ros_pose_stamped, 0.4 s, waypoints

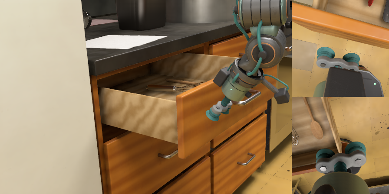R 613 -165 239, 0 0 -100, 0 -100 0, 40. L 441 296 68, 56 -1 -83, -1 -100 1, 40. Camera 57 989 359, 62 -72 -30, -77 -64 -6
right_pose: {position: {x: 0.6130, y: -0.1652, z: 0.2393}, orientation: {x: -1.000, y: 0.000, z: 0.000, w: 0.000}}
right_gripper: {position: 0.0400}
left_pose: {position: {x: 0.4405, y: 0.2963, z: 0.0679}, orientation: {x: 0.956, y: -0.001, z: 0.294, w: 0.007}}
left_gripper: {position: 0.0400}

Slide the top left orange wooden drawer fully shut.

right_pose: {position: {x: 0.6130, y: -0.1650, z: 0.2394}, orientation: {x: -1.000, y: 0.000, z: 0.000, w: 0.000}}
left_pose: {position: {x: 0.4561, y: 0.2746, z: 0.0289}, orientation: {x: 0.905, y: -0.002, z: 0.426, w: 0.007}}
